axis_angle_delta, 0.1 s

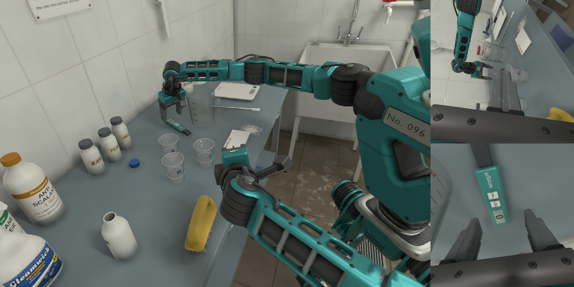R 451 -706 946, 11 -29 -95, 94 34 0, 66. L 403 -193 1087, -37 -88 -30, -1 33 -95, 0. Camera 605 235 1469, -27 -76 -59, -92 38 -7

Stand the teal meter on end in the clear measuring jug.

right position: -0.1 0.4 -1.3; rotation: 0.97 0.00 -0.23 0.1
left position: 0.0 0.0 0.0
